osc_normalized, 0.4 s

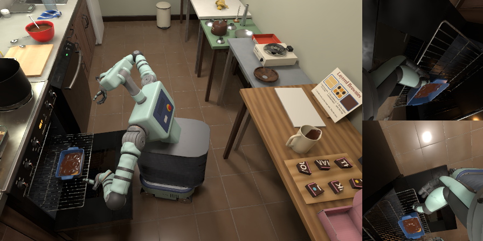R 591 -192 704, 64 61 -47, -37 -29 -88, 26, tips 13 20 104, 18 59 105, 4 59 106. L 490 346 528, 100 -2 -1, 1 10 99, 0, tips 13 -33 105, 18 -43 106, 3 -42 105. Base. Camera -157 895 1858, 7 -66 -75, -99 -15 4

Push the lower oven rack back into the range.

[-0.167, -0.530, 0.338, 0.066, -0.081, 0.104, 0.33, 0.000, 0.000, 0.000, 0.000, 0.000, 0.000, 0.000, 0.000, 0.000, -0.121, -0.030, -0.426, 0.110, 0.176, 0.394, 1.00, 0.008, -0.084, -0.039, -0.009, 0.062, -0.029, 0.003, 0.033, -0.017, 0.000, 0.000, 0.000]
